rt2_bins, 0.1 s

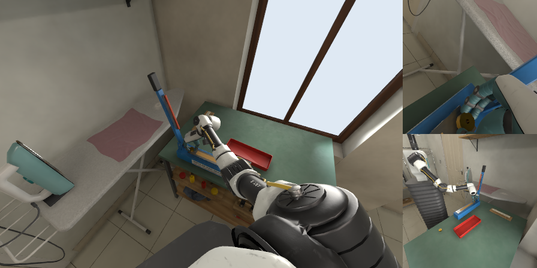R 549 -293 95, 0 0 -100, 62 78 0, 19, tips 16 29 124, 24 62 125, 6 63 125, -10 43 56, -22 42 51. Base. Head -33 46. Camera 59 -47 792, 58 -37 -72, -54 -84 0

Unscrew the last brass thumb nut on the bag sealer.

0 128 128 128 128 127 136 244 128 128 128 128 128 128 128 128 128 128 128 128 128 128 128 128 128 128 128 128
